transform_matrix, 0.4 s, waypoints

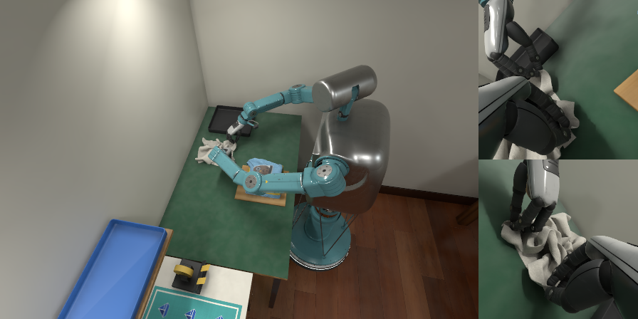R 600 -125 45, 2 1 -100, 78 63 2, 0, tips 16 41 123, 21 56 125, 4 55 124. L 589 15 17, 1 -1 -100, -15 99 -2, 0, tips 15 -41 122, 21 -56 125, 4 -55 124. Base. Camera 150 829 1195, 26 -57 -78, -94 -35 -5
right matrix: -0.626 0.779 0.019 0.600 0.780 0.626 0.015 -0.125 0.000 0.024 -1.000 0.045; gripper: 0.000; thumb: 0.016 0.041 0.123; index: 0.021 0.056 0.125; middle: 0.004 0.055 0.124
left matrix: -0.988 -0.155 0.011 0.589 -0.155 0.988 -0.014 0.015 -0.008 -0.016 -1.000 0.017; gripper: 0.000; thumb: 0.015 -0.041 0.122; index: 0.021 -0.056 0.125; middle: 0.004 -0.055 0.124
base: 0.000 0.000 0.000

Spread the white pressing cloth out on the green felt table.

right matrix: -0.626 0.780 0.019 0.600 0.780 0.626 0.015 -0.125 0.000 0.024 -1.000 0.054; thumb: 0.016 0.052 0.119; index: 0.021 0.049 0.122; middle: 0.004 0.053 0.123
left matrix: -0.979 -0.203 0.012 0.588 -0.203 0.979 -0.014 0.018 -0.009 -0.016 -1.000 0.038; thumb: 0.017 -0.051 0.119; index: 0.020 -0.049 0.122; middle: 0.004 -0.052 0.123
base: -0.001 0.000 0.000
